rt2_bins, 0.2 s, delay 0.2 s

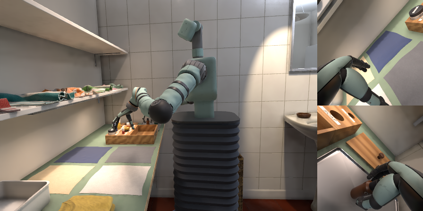R 446 -465 59, 0 0 -100, 100 0 0, 44, tips 13 11 104, 18 68 105, 3 68 105. L 398 231 183, 0 0 -100, -100 -10 0, 81, tips 13 10 103, 18 -89 104, 3 -90 105. Base. Camera 14 1196 438, 19 -97 -14, -98 -19 -4

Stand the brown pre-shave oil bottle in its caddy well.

0 128 128 128 128 128 128 202 128 131 128 128 126 128 128 126 128 128 128 128 128 128 128 0 128 128 128 128 128 128 128 128 128 128 128 128
